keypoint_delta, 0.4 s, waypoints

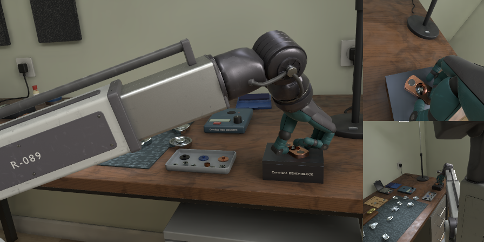R 193 306 664, -21 97 14, 89 13 43, 21, tips 16 20 105, 16 77 104, 7 36 86, -9 31 77, -18 32 68. Base. Camera 348, -3 31 95, 100 10 0

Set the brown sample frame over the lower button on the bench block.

R495483509506501503495500498t501504499i501496501m500500500r500500501l500500503 B500500500
